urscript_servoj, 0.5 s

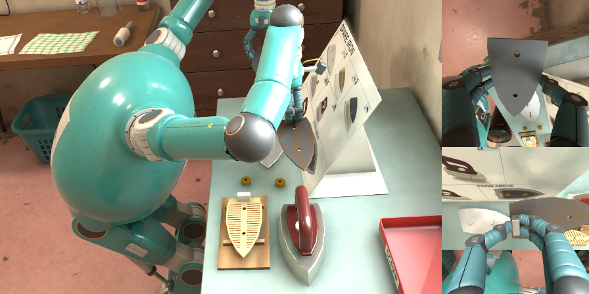R joints 138 81 -65 114 -60 109 -17, 416 -208 162, 4 -2 -100, -3 -100 2, 5, tips 0 -11 144, 12 11 146, -12 11 146. L joints 153 78 -87 116 -53 96 46, 402 161 143, -3 -3 -100, 90 -43 -1, 74, tips 0 47 145, 12 -45 147, -12 -42 147. Torso joints 321. Base. Camera 245 -1222 830, -1 81 -59, 99 -6 -9
servoj([2.4094, 1.4151, -1.1383, 1.9957, -1.0464, 1.8967, -0.3048]) # right
rq_move(244) # right
set_thumb([0.000, -0.011, 0.144]) # right
set_index([0.012, 0.011, 0.146]) # right
set_middle([-0.012, 0.011, 0.146]) # right
servoj([2.6670, 1.3580, -1.5101, 2.0211, -0.9331, 1.6687, 0.7996]) # left
rq_move(106) # left
set_thumb([0.000, 0.047, 0.145]) # left
set_index([0.012, -0.045, 0.147]) # left
set_middle([-0.012, -0.042, 0.147]) # left
set_torso([0.321])
set_base([0.000, 0.000, 0.0000])

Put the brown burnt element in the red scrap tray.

servoj([2.6637, 1.5835, -1.3758, 1.8105, -1.0911, 2.0205, -0.6289]) # right
rq_move(255) # right
set_thumb([0.000, 0.018, 0.126]) # right
set_index([0.012, -0.015, 0.132]) # right
set_middle([-0.012, -0.013, 0.134]) # right
servoj([2.6708, 1.3574, -1.5076, 2.0166, -0.9290, 1.6738, 0.7992]) # left
rq_move(136) # left
set_thumb([0.000, 0.006, 0.135]) # left
set_index([0.012, -0.011, 0.140]) # left
set_middle([-0.012, -0.011, 0.140]) # left
set_base([0.000, 0.000, -0.0001])
